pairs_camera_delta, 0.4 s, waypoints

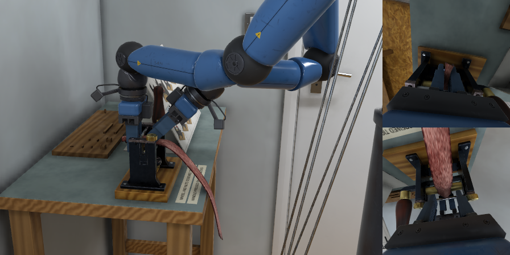R -84 9 1111, -72 62 31, -13 32 -94, 47. L -143 46 1136, -1 95 32, 14 -32 94, 16. Base. Camera 514, 1 -95 -32

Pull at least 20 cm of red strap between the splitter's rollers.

R: position x=+33 y=-39 z=-2 rotation rx=-0.2 ry=+0.7 rz=-3.6 | L: position x=-31 y=-15 z=-2 rotation rx=+0.8 ry=-1.7 rz=+5.3 grip=-5 | base forward=+0 left=+0 turn_left=+0.0
